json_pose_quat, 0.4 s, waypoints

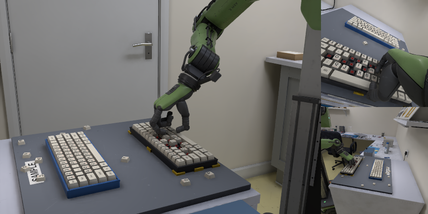R 290 -333 36, 5 9 -99, 81 -58 -1, 15, tips 17 25 107, 18 67 108, 6 43 73, -10 40 65. Base. Camera 994 187 364, -75 -60 -28, -62 78 1
{"arm": {"position": [0.290, -0.333, 0.036], "rotation": [0.028, -0.888, -0.456, -0.043], "gripper": 0.015, "thumb": [0.017, 0.025, 0.107], "index": [0.018, 0.067, 0.108], "middle": [0.006, 0.043, 0.073], "ring": [-0.010, 0.040, 0.065]}, "base": [0.000, 0.000, 0.000]}

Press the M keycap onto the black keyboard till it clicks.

{"arm": {"position": [0.282, -0.325, 0.043], "rotation": [0.024, -0.918, -0.397, 0.005], "gripper": 0.014, "thumb": [0.017, 0.027, 0.107], "middle": [0.006, 0.043, 0.074]}}
